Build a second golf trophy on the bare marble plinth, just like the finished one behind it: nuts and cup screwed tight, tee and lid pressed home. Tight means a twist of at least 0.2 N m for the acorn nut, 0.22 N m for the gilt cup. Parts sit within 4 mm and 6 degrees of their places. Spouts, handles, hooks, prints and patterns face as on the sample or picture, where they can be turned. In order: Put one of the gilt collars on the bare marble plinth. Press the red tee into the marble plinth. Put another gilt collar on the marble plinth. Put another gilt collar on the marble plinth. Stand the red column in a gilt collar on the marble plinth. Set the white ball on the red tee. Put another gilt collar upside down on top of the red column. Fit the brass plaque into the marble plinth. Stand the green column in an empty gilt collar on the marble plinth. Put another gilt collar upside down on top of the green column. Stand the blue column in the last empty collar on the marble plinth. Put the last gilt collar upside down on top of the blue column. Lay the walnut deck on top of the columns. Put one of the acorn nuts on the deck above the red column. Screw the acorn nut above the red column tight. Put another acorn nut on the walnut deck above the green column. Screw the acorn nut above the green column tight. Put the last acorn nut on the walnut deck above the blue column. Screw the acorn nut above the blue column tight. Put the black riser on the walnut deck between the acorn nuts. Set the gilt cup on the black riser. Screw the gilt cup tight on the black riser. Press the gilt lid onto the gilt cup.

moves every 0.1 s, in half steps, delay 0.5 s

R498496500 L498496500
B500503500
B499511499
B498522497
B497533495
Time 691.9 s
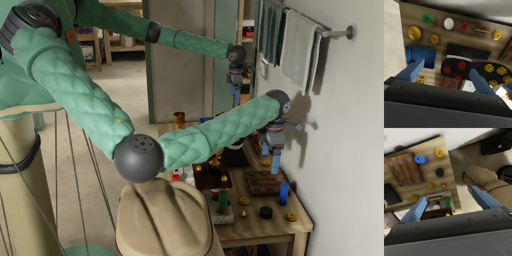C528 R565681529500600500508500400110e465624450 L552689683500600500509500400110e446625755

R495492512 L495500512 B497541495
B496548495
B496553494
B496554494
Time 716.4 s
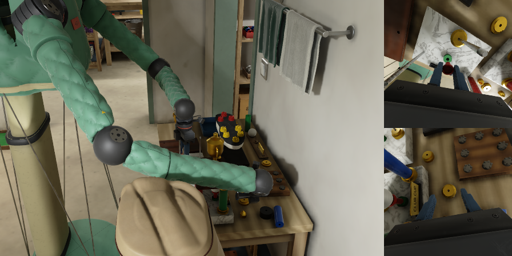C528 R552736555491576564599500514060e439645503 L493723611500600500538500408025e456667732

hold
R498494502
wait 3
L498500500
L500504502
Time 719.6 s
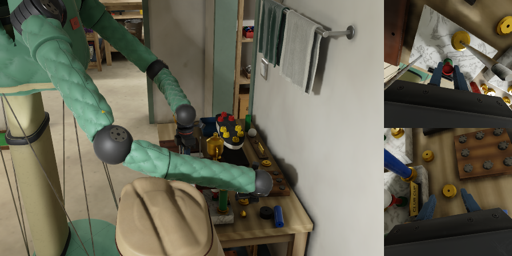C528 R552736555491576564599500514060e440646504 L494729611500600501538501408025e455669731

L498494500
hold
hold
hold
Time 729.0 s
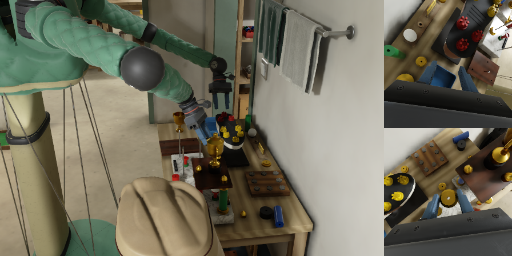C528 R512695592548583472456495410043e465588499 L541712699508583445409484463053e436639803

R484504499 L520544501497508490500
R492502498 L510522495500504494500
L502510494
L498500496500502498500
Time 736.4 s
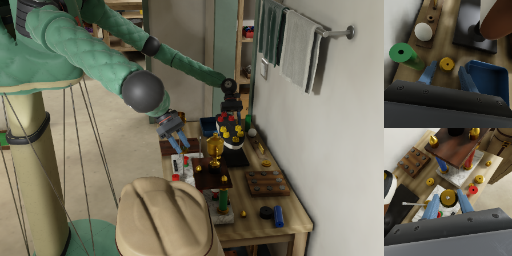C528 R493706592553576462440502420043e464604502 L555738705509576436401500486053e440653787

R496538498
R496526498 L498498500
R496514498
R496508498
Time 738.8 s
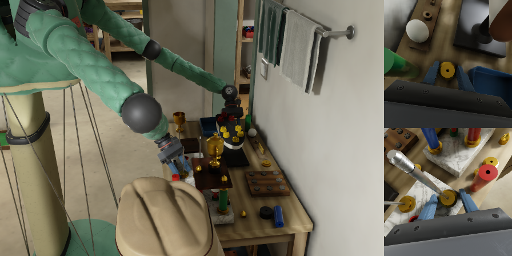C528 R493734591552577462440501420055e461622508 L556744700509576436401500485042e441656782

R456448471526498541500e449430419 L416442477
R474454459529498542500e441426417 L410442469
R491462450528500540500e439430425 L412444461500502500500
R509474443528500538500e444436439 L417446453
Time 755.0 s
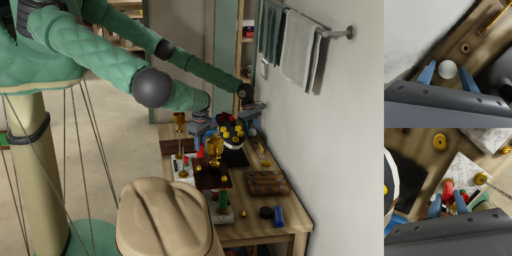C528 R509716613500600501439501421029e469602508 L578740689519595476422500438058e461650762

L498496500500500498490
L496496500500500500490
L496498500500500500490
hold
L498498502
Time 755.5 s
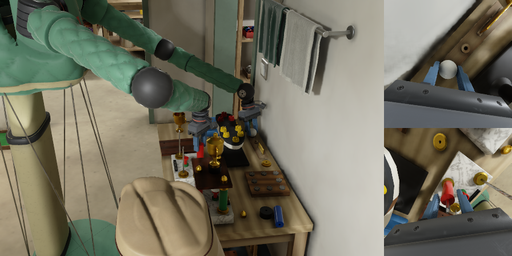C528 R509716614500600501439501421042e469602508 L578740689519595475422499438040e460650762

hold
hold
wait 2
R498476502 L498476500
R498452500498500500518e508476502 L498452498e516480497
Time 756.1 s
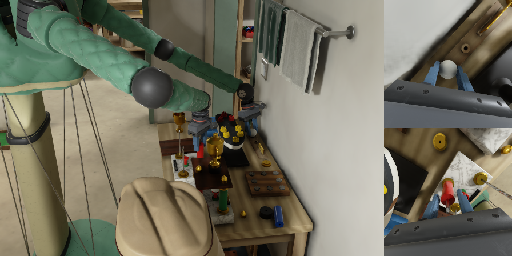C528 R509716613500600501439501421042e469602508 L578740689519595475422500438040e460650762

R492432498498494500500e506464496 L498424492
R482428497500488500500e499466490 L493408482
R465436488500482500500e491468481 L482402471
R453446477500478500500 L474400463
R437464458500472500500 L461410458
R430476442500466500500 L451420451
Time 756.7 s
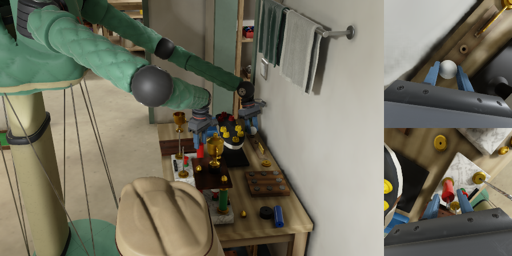C528 R509711613500600500439500421046e469599507 L578735688519595476422500438040e461648764

R430492428498460502500 L443426449
R437504420498456502500e443486445 L437434450
R445518415500454500500e439484446 L431444448500502502500
R451528411500452500500e437488450 L425450446
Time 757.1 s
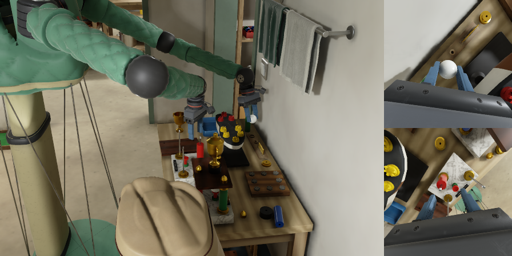C528 R503698611500600500450501414060e465591500 L575715683520595476422500438040e462641770

R463538412498452500500e443494457 L423460446
R471546412498450500500e448496463 L419464445
R481554415500452500500 L417472445
R491558418500454500500e457516477 L417480445e503510486
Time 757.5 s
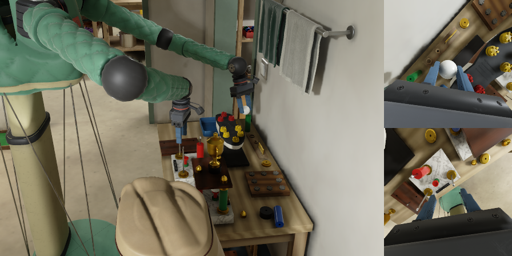C528 R489696596500600500477500403060e452588487 L563699672520595476422500437040e461639774

R499566422498454500500e465528484 L414486443
R512570429498458500500 L414492443
R525574442500464500500 L414500441
R533574456500470498500 L416508441
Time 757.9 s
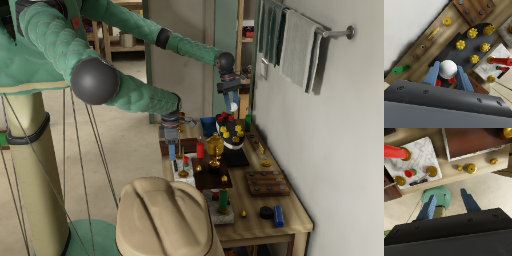C528 R479706574500600500518500402060e434585474 L544690658519595476422500438040e460640775

R529560474498478498500 L418514441
R523542491498486498500 L418522439500502500500
R512524499500492500500 L420530439
R504512502 L426538438
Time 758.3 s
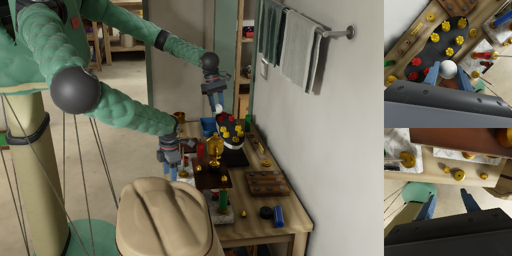C528 R481721557500600500549500413060e428590472 L525687645519595476422500438040e460643772

R500502502 L436548438e497540446
L446558437e497538442
L463570442e493540442
L477572451e491536446
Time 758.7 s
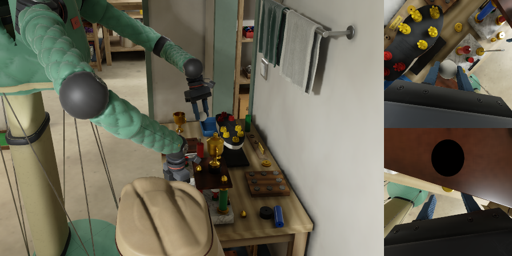C528 R487734551500600500561500421060e433594475 L508692632519595476421500439040e458651764

L490562467
L499546480
L502526492
L500514500
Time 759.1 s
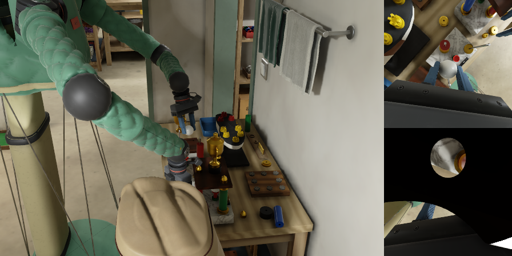C528 R487735551500600500562500422060e433595475 L496702620519595476421500439040e457658756

L498504502
hold
hold
hold
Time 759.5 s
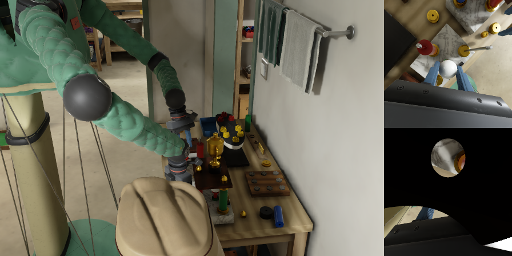C528 R487735551500600500562500421060e433595475 L494717611519595476421500439040e454664747

R496512502 L498506502
R496528502 L498516502
R498534500500498500500 L498518502
R498534500 L498514502
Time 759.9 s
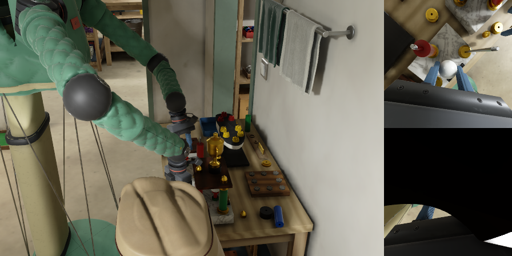C528 R487735551500600500562500421060e433595475 L494718611519595476421500439040e454665747

R498526502 L498508500
R496520502 L498504500
R498510502
R498504502
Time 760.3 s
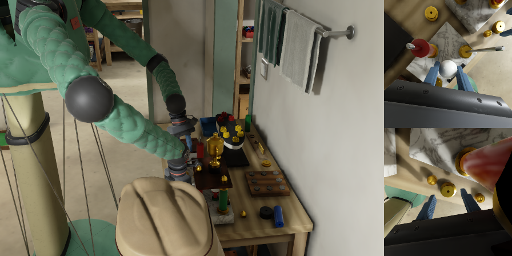C528 R487739551500600500562500422060e434596476 L494721611519595476421500439040e453665747

hold
hold
R498498502500500500460 L498498502498500500513
R498498502500500500460
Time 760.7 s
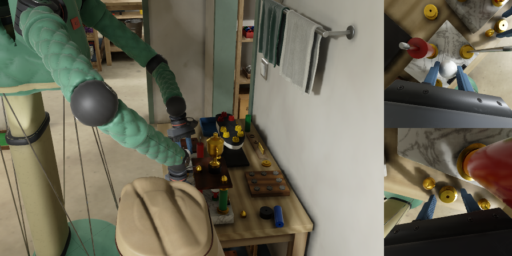C528 R487745551500600500563500422060e436600478 L494723611519595476421500439040e452666746

R496496502500500500460
R496496502500500498460
R498496500500500498490
R498496500500500500490
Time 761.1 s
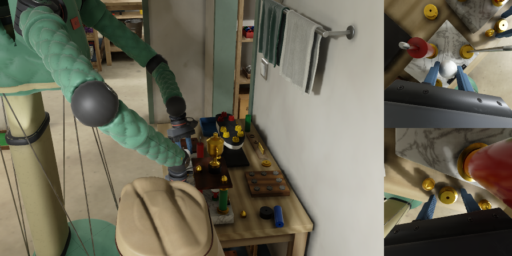C528 R487746551500600500563500422060e437601478 L494723611519595475421500439040e452666747

R498496502500500500490
R496496502500500500490
hold
hold
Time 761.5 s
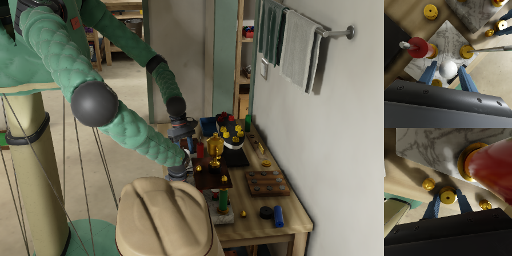C528 R487746551500600500563500422040e436601478 L494723611519595475421499439053e452667747

R498498502
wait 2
R496478502 L492476508
R494458502500502500500 L489452513498500500507
R480440507506506500500 L486428509488504499500e508482526
R469430514512512499500 L488416497474508498500e498484538
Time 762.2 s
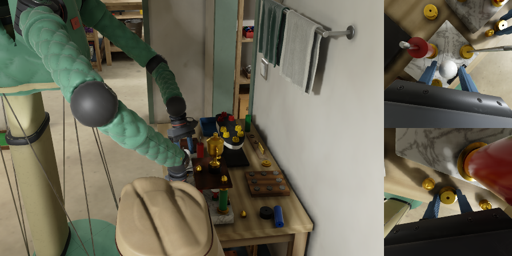C528 R487746551500600501563500422040e436601478 L494723611519595475421499439053e452667747

R467418526520520499500 L493410480456514497500e483494545
R476408537528526500500 L498416462442518495500e470508542
R491402545534532504500 L503422456436518494500e468514536
R503396548538536506500 L505426454432518494500
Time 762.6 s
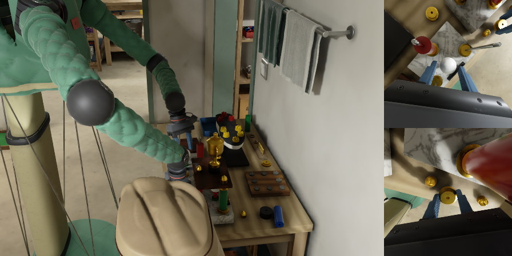C528 R486739552500600502561502421040e432597475 L492715612518594471420497440060e453664751

R513398545541536510500e461472480 L507430455434518494500
R520396541545536511500 L506432458433518492500
R522408533541532512500 L506440466440514494500e490510499
R520416527537528514500 L504448470446510493500e469540476
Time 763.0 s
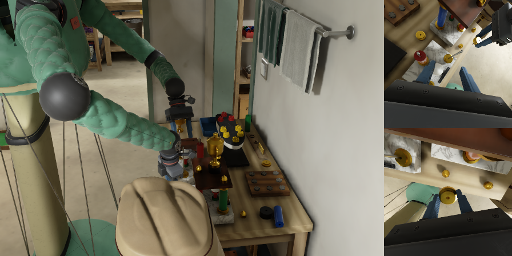C528 R481720559502598521545518412040e418590467 L492697605515575436414479454060e447665761

R519422523533526514500 L502450472451510493500e435578446
R517422519531524514500 L502450472451510493500e413600417
R515422515531522514500 L502450472452508495500e408598397
R517416513533520516500 L502446470450508495500e406594375
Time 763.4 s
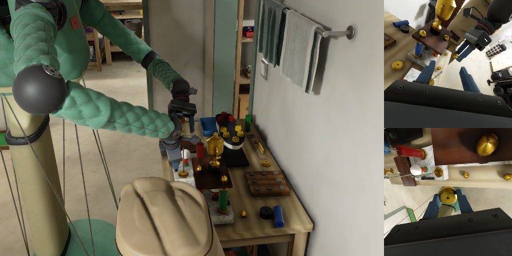C528 R485699567505587549519547414040e408584462 L493683596507537407408466479060e443667765

R518404507535520520500 L504436464442510493500e409586343
R520394503535520522500 L504430460437510492500e422570326
R516394497533518522500 L504434462446506493500
R510406495527514516500 L500448468460504496500
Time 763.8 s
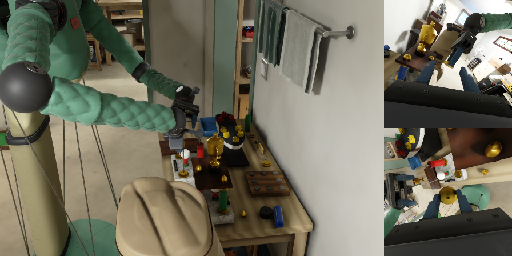C528 R489684571506575565500565424040e403583461 L494674590502507400406466496060e431680756

R504434498517508511500 L499468478476502497500
R500460504508502506500 L497482490488500499500
R498478508504502502500 L498492500496500500500
R498488508502502502500
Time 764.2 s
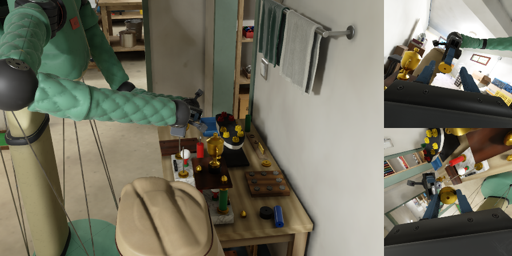C528 R494661571508556583477582447040e394580458 L495659581493463408405474517060e409699720

hold
hold
hold
L496496500
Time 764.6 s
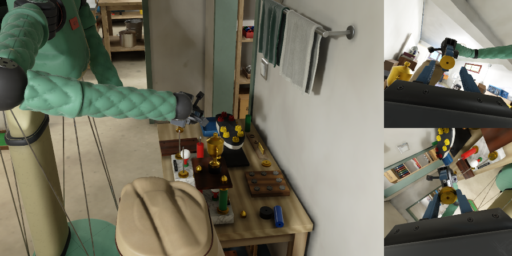C528 R495651570508549587471585455040e392579458 L495655578492452413405477521060e406700710

hold
hold
R496496506
hold
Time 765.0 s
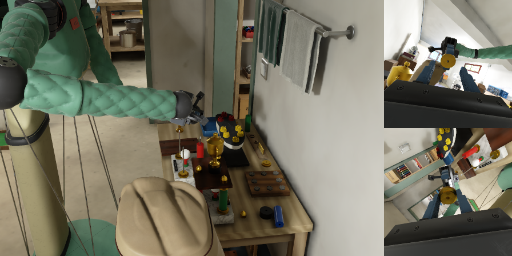C528 R495651571509548587470585456040e391579458 L495655578492452413405477521060e406700710

hold
R498498502
hold
hold
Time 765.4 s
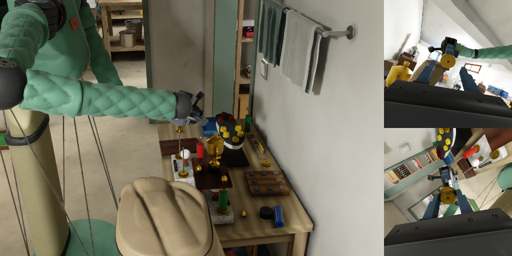C528 R495651571509548587470585456040e391579458 L495655578492452413405477521060e406700710

L498490492
L495482480498500500500
L494478472
L494478470e518490471
L495482476e521490477
L495486484e517492479
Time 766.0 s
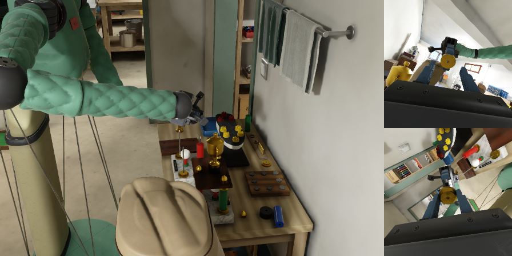C528 R495651571509548587470585456040e392579458 L495655578492452412405477521060e406700709

L495490490e513494481
L496490494e511496485
hold
hold
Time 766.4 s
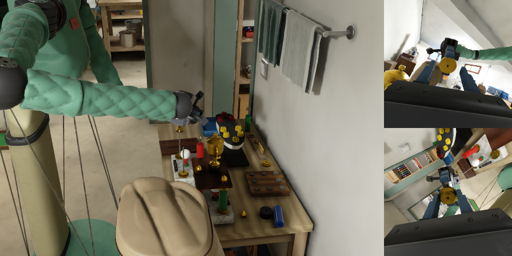C528 R495651571509548587470585456040e392578458 L495651571492452413405477522060e408699705

hold
L498498502498500500460
L498498502498500500460
L498496502500500500460
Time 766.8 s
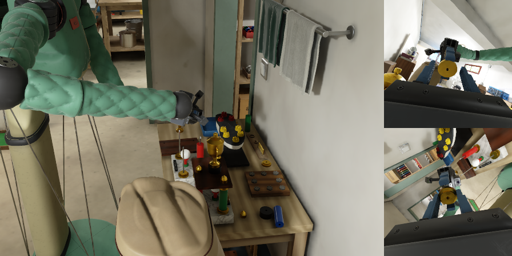C528 R495651571509548587470585456040e392579458 L494649569492452413405477522060e409699704

L498496502500500500460
L496496502500500500490
L496496502500500500490
L496496502500502500490
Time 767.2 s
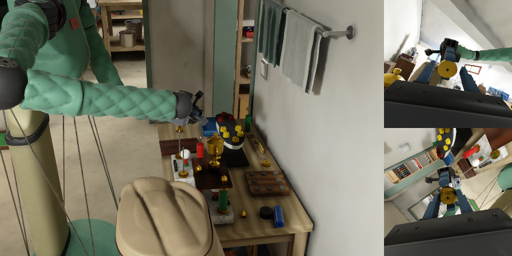C528 R495651571509548587470585456040e392579458 L494650569492451413405477522060e409699703

hold
hold
hold
hold
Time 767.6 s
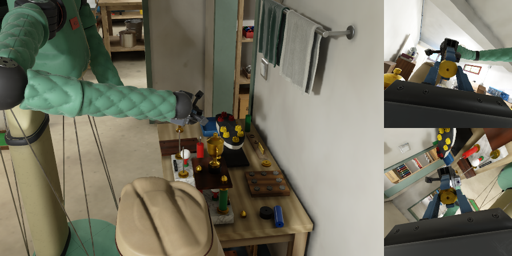C528 R495651571509548587470585456040e392579458 L494650569492451413405477522040e408699703

R498498502500498500516
hold
hold
hold
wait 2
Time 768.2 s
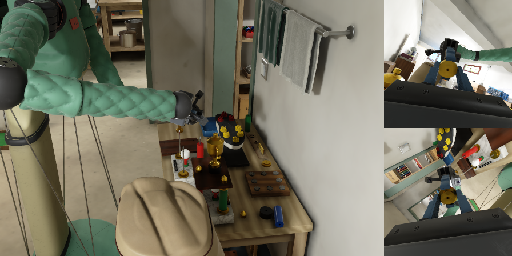C528 R495651571508548587469585457040e392579458 L494650569492451413405477522040e409699703

R495486486 L499506522
R494480468498500498500 L502520540504498498500
R492488460492500496500 L505534550526498496500e537486582
R492506458484496495500 L507544554548500495500e582460635
R494534464469492492500 L511548553560502494500e613434654
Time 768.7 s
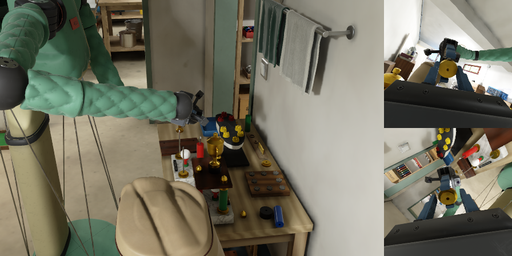C528 R495651571508548587470585456056e392579458 L494649569491451413405477522040e409699703

R496560472459490490500 L513548545564500492500e627412641
R494578472449484489500 L514546541564500492500e621404615
R492582474445480487500 L512542535562500494500e601410576
R491580477441478487500 L510540533564500492500e599404556
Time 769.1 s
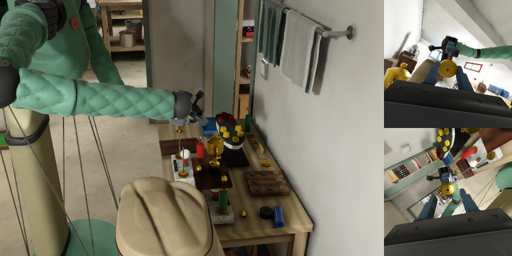C528 R494649563509551585471583453056e386577457 L495655576492463407405476518040e415696722

R489580477437478490500 L510538535564502492500e603396544
R491582477438476494500 L512540541564502494500e596398524
R495582480440474496500 L513540543566500494500e586408505
R497578482446478499500e592516529 L513538545566500494500
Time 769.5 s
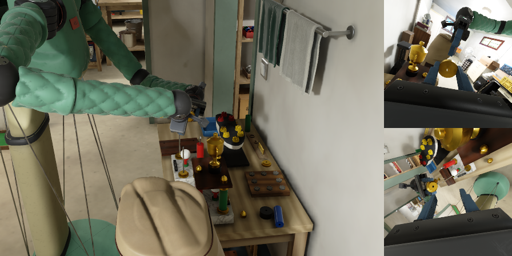C528 R493664557505575565483565426056e390578457 L499666586491508401403475507040e438678748

R495566486458482500500 L513538545566502494500
R495542490474488500500 L513538543564502494500
R492526496488494501500 L513536545564500494500
R494510498494498500500 L511538547564502494500
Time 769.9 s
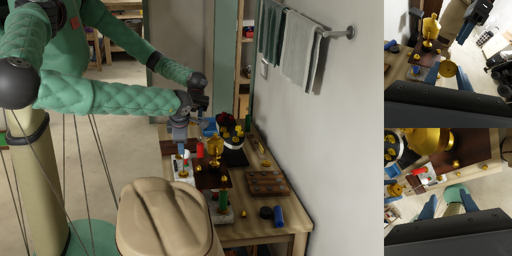C528 R491682551502596527501527404056e404581461 L501676593492553416402480497040e458657755

L513540549564502494500
L510540541554502495500
R498496504 L506536530542502498500
L501526520526500498500
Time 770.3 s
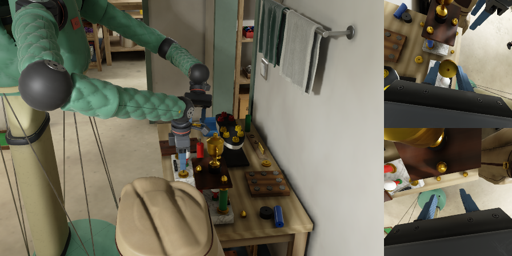C528 R491695548500600501513501401056e414584464 L506685603495586450401488489040e472641750

L499514510514500499500
L498504504
hold
hold
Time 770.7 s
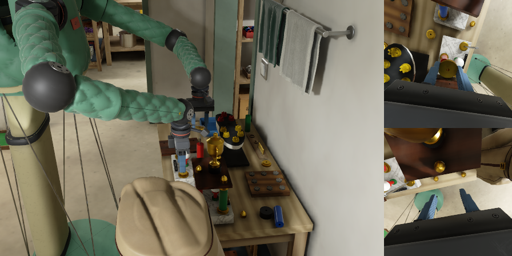C528 R491696548500600500513500401056e415584465 L509694612500600490401499487040e480631740

hold
hold
R498498500 Le503496488
L496498500
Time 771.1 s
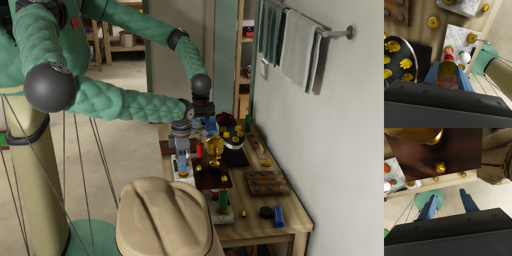C528 R491696548500600500513500401056e415584465 L509697614500600500401500487040e481630737

hold
hold
L498496502
hold
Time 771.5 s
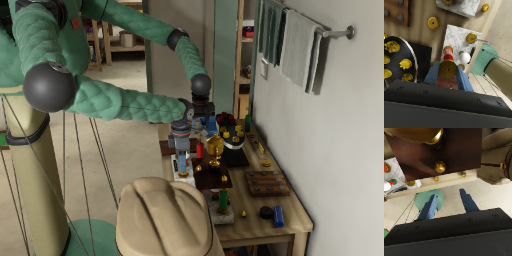C528 R491696548500600500513500401056e415584465 L509697614500600500401500487040e481631737

L498500502
L498504502
L496506502
L496508502
L498508502
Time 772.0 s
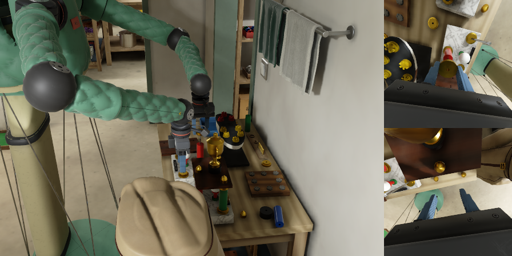C528 R491696548500600500513500401056e415584465 L509698613500600500401500487040e481630737

L498508502
L496508502
L496508502
L498508502
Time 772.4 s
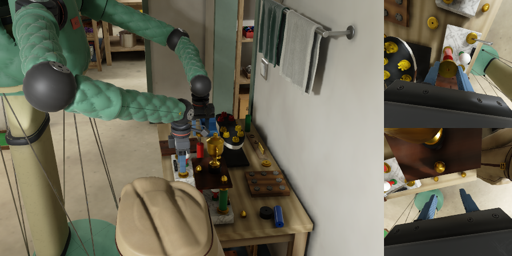C528 R491696548500600500513500401056e415584465 L509699614500600500401500487040e481630737

L498508502
L498508502
L498506500
hold
